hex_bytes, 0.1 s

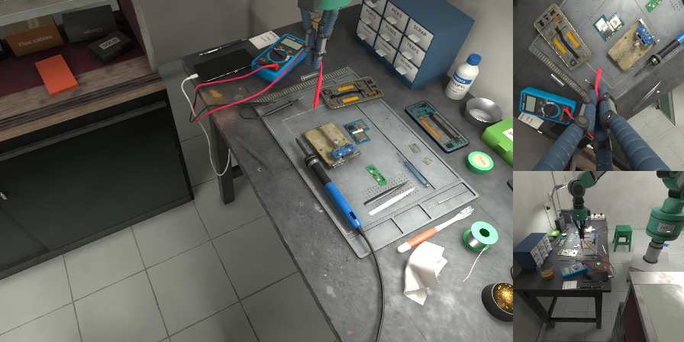R 122 489 640, 0 100 0, 43 0 -90, 5. Camera 1395, 0 81 58, 100 0 0

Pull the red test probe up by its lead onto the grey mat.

75982182E800800800FFF
